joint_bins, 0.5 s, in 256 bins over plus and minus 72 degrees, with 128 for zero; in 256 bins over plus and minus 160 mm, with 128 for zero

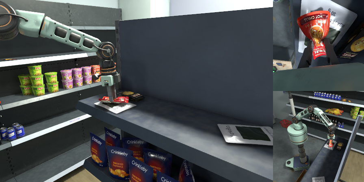R joints 36 47 -23 70 15 62 39, 467 -529 23, -1 -9 -100, 99 -14 0, 28. Torso joints 486. Camera -340 -740 322, 95 12 -29, 12 -99 -2

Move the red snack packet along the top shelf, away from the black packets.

128 125 127 123 127 136 129 88 128
